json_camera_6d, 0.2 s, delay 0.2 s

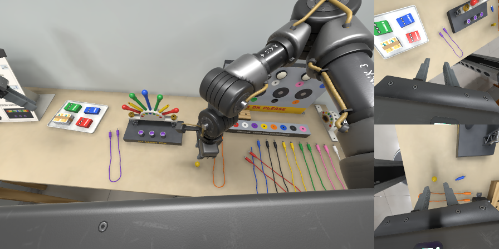R 45 95 537, -15 53 84, -10 -85 52, 34. L -521 -66 495, 37 50 78, 69 42 -59, 34. Base. Camera 640, 0 -54 -84
{"right": {"position": [0.045, 0.095, 0.537], "rotation": [-0.984, 0.005, -0.176, -0.098, -0.848, 0.521], "gripper": 0.034}, "left": {"position": [-0.521, -0.066, 0.495], "rotation": [0.624, -0.757, 0.193, 0.688, 0.415, -0.595], "gripper": 0.034}, "base": [0.000, 0.000, 0.000]}

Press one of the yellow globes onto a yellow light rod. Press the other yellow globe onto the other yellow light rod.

{"right": {"position": [0.045, 0.147, 0.596], "rotation": [-0.995, 0.075, -0.069, -0.100, -0.845, 0.526], "gripper": 0.034}, "left": {"position": [-0.622, -0.027, 0.501], "rotation": [0.195, -0.834, 0.516, 0.966, 0.072, -0.248], "gripper": 0.034}, "base": [0.000, 0.000, 0.000]}
